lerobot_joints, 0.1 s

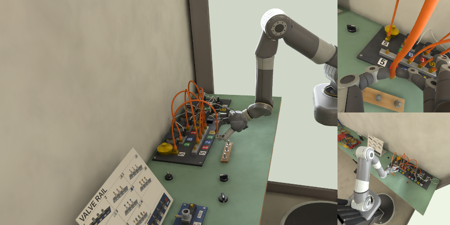R joints -24 45 -9 136 27 -65 99, 616 107 117, 83 6 -55, 23 -95 23, 9, tips 0 -19 158, 30 98 175, 0 13 160, -30 94 176. Torso joints 879. Base. Camera 277 1547 1019, 33 -83 -46, -94 -31 -12
{"j1.pos": -24.2, "j2.pos": 45.0, "j3.pos": -8.7, "j4.pos": 135.7, "j5.pos": 27.2, "j6.pos": -65.3, "j7.pos": 98.8, "grip.pos": 6, "thumb_x.pos": 0.0, "thumb_y.pos": -19.3, "thumb_z.pos": 158.0, "index_x.pos": 30.3, "index_y.pos": 98.3, "index_z.pos": 175.2, "middle_x.pos": 0.0, "middle_y.pos": 12.8, "middle_z.pos": 160.2, "ring_x.pos": -30.3, "ring_y.pos": 94.5, "ring_z.pos": 176.2, "t1.pos": 878.8, "forward.pos": 0.0, "left.pos": 0.0, "turn_left.pos": 0.0}

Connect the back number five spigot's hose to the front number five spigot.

{"j1.pos": -27.1, "j2.pos": 47.1, "j3.pos": -5.4, "j4.pos": 132.7, "j5.pos": 42.5, "j6.pos": -67.8, "j7.pos": 102.9, "grip.pos": 0, "thumb_x.pos": 0.0, "thumb_y.pos": 6.4, "thumb_z.pos": 139.6, "index_x.pos": 30.3, "index_y.pos": 98.0, "index_z.pos": 175.4, "middle_x.pos": 0.0, "middle_y.pos": -26.1, "middle_z.pos": 127.5, "ring_x.pos": -30.3, "ring_y.pos": 94.8, "ring_z.pos": 176.1, "t1.pos": 878.8, "forward.pos": 0.2, "left.pos": 0.0, "turn_left.pos": 0.0}
